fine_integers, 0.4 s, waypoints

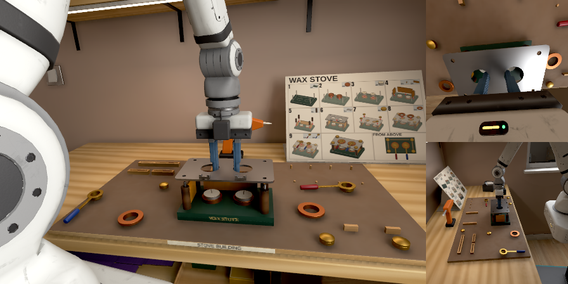R 476 -52 108, 0 0 -100, 14 -99 0, 35. Base. Camera -13 -204 329, 90 33 -30, 32 -94 -6
47559,-5248,10764,-31326,-2202,14,3479,0,0,0

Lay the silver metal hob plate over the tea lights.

47559,-5248,9964,-31290,-2196,-82,5,-9,0,0
